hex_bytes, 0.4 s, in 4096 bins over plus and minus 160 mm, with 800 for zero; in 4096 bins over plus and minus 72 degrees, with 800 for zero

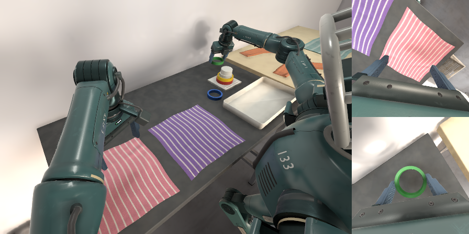R 243 482 1031, -10 93 35, 95 -1 31, 77. L -145 382 299, 0 100 0, -53 0 -85, 110. Base. Camera 540, 0 68 74, 100 0 0

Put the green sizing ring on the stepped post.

7657A348180B8017E664E800800800800800800000800800800
